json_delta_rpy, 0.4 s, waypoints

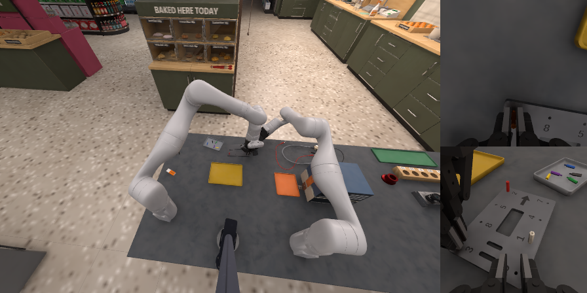R 593 -37 29, -49 67 -56, 80 60 1, 14. L 512 -41 39, 0 -1 -100, -37 93 0, 4. Camera -87 17 820, 61 14 -78, 22 -98 0

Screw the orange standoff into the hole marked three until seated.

{"right": {"position": {"x": -3.5, "y": -1.6, "z": -12.9}, "rotation": {"roll": -0.9, "pitch": 0.1, "yaw": 0.0}}, "left": {"position": {"x": 0.0, "y": 0.0, "z": -1.0}, "rotation": {"roll": 0.1, "pitch": 0.0, "yaw": -7.0}, "grip": 0.00}}
